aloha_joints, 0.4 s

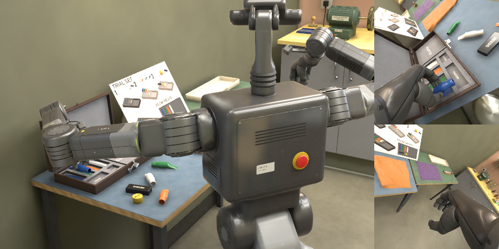R joints 65 82 -37 123 73 -89 46, 403 -378 282, 0 0 -100, 99 -17 0, 36, tips 15 21 125, 21 72 125, 4 73 125, -12 73 122, -27 75 109. L joints 72 54 -71 63 100 -69 -50, 550 396 73, -10 13 -99, -60 78 16, 18, tips 15 -30 124, 24 -63 125, 6 -63 125, -10 -43 56, -22 -42 51. Torso joints 303. Base. Camera -1080 633 862, 86 -34 -37, -37 -93 -2
[1.265, 0.950, -1.242, 1.098, 1.738, -1.201, -0.874, 0.19, 0.015, -0.030, 0.124, 0.024, -0.063, 0.125, 0.006, -0.063, 0.125, -0.010, -0.043, 0.056, -0.022, -0.042, 0.051, 1.132, 1.427, -0.642, 2.152, 1.282, -1.554, 0.804, 0.38, 0.015, 0.021, 0.125, 0.021, 0.072, 0.125, 0.004, 0.073, 0.125, -0.012, 0.073, 0.122, -0.027, 0.075, 0.109, 0.303, 0.000, 0.000, 0.000]

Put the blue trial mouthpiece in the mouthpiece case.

[1.280, 0.924, -1.257, 1.009, 1.758, -1.216, -0.945, 0.04, 0.018, -0.053, 0.116, 0.022, -0.049, 0.121, 0.005, -0.052, 0.121, -0.010, -0.043, 0.056, -0.021, -0.041, 0.051, 1.131, 1.427, -0.643, 2.152, 1.282, -1.553, 0.805, 0.38, 0.015, 0.021, 0.125, 0.021, 0.071, 0.125, 0.004, 0.073, 0.125, -0.012, 0.073, 0.122, -0.027, 0.075, 0.109, 0.303, 0.000, 0.000, 0.000]
